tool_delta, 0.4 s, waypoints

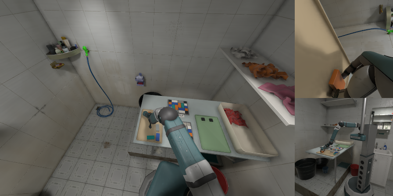R 14 911 580, 32 79 52, -84 -2 54, 18, tips 15 23 125, 15 68 125, 7 44 65. Base. Camera 1790, 0 74 67, 100 0 0

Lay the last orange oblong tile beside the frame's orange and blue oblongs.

R501499500501500500507t500494500i500505500m500500500 B500500500
